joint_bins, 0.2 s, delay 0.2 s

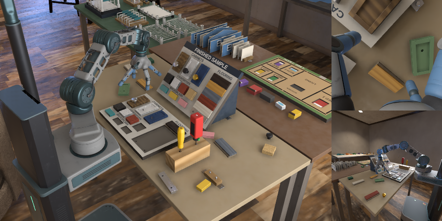R joints -65 49 50 65 -5 70 -60, 588 295 82, -8 1 -100, 17 99 -1, 127, tips 0 -73 158, 124 0 138, 0 73 157, -124 0 139. Torso joints 575. Base. Camera -508 -1091 1137, 55 60 -58, 73 -69 -1

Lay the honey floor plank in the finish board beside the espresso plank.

162 84 157 85 113 141 154 202 128 128 128 128 128 128 128 128 128 128 128 128 128 128 128 128
